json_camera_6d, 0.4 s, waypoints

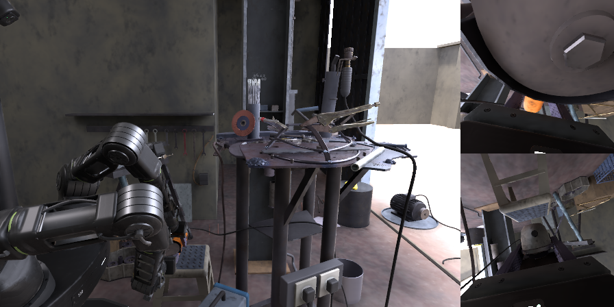R -238 381 1071, 0 9 100, -100 0 0, 65. L -222 372 1200, 4 67 74, -99 -5 10, 52. Camera 1059, 0 -98 -22
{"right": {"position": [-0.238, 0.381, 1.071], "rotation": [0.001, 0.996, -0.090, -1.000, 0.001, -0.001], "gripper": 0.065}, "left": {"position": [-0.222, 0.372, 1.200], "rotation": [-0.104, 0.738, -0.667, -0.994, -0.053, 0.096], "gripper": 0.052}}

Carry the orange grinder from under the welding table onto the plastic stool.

{"right": {"position": [-0.225, 0.402, 1.208], "rotation": [0.004, 0.996, -0.086, -1.000, 0.004, -0.005], "gripper": 0.055}, "left": {"position": [-0.210, 0.391, 1.337], "rotation": [-0.099, 0.749, -0.655, -0.995, -0.055, 0.087], "gripper": 0.042}}
